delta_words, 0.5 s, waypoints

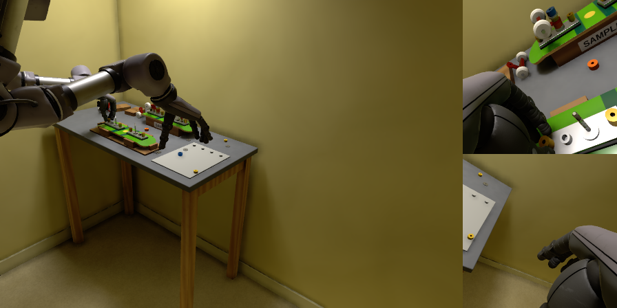R -106 343 787, 0 100 0, 77 0 64, 96, tips 15 -12 123, 26 105 124, 5 106 125, -16 106 122, -40 102 103. L -510 500 1344, 1 100 -1, -40 -1 -92, 13, tips 14 -32 125, 22 -60 126, 5 -60 125, -12 -41 58, -27 -39 53. Base. Camera 1348, 4 43 90, 100 -8 0

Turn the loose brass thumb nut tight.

R right 0 tipaway 0 L right 1 up 1 away 1 tipaway 1 ccw 47 tipleft 1 open 3t501501499i500497499m500496500r500501507l500501505 B500500500
